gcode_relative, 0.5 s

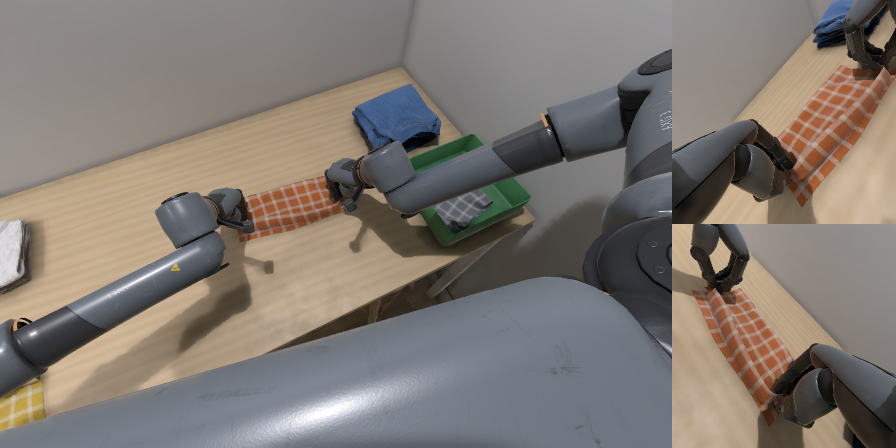R 490 -134 33, -4 -2 -100, 89 45 -5, 0, tips 17 42 121, 24 57 124, 6 54 123, -13 51 121. L 485 109 35, -5 0 -100, -97 23 5, 0, tips 16 -44 121, 24 -57 124, 6 -56 124, -13 -52 121. Base. Camera 112 -17 661, 44 -12 -89, -26 -96 0

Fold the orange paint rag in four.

T1 G91 G1 X-3.1 Y-0.9 Z0.4 A-0.1 B-0.5 C0.0 S0.0
T1 M100 (thumb) -0.6 -9.3 4.9
T1 M100 (index) 0.1 6.6 2.3
T1 M100 (middle) 0.0 6.1 1.4
T1 M100 (ring) 0.1 5.1 1.0
T2 G91 G1 X-5.0 Y0.1 Z1.0 A-0.1 B-0.5 C-0.5 S0.0
T2 M100 (thumb) -1.4 8.9 4.3
T2 M100 (index) 0.0 -7.8 3.1
T2 M100 (middle) 0.0 -4.2 1.2
T2 M100 (ring) 0.1 -4.3 1.0
